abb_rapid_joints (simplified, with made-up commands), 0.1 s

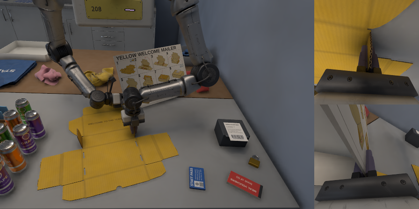R joints -30 13 -37 94 85 -63 33, 30 52 68, -28 95 -15, 80 31 51, 3. L joints 24 26 -87 105 25 -82 94, 236 58 31, 1 1 -100, -20 98 1, 2. Torso joints 543. Base. Camera 907 42 664, -80 14 -59, 14 99 6
T_ROB_R: MoveAbsJ [-30.3,13.2,-36.6,94.4,84.9,-63.2,33.0], v10, fine, tool0;
T_ROB_R: g_MoveTo 2.8;
T_ROB_L: MoveAbsJ [23.6,25.7,-87.0,105.1,24.7,-82.1,94.4], v10, fine, tool0;
T_ROB_L: g_MoveTo 2.2;
Set_torso [543.2];
Set_base [0.0,0.0,0.0];

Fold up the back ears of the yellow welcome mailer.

T_ROB_R: MoveAbsJ [-31.1,12.7,-36.1,93.7,86.6,-63.1,31.8], v40, fine, tool0;
T_ROB_R: g_MoveTo 0.0;
T_ROB_L: MoveAbsJ [23.8,25.9,-86.7,104.2,25.6,-80.5,93.2], v40, fine, tool0;
T_ROB_L: g_MoveTo 0.0;
Set_torso [542.3];
Set_base [-0.2,0.0,0.0];
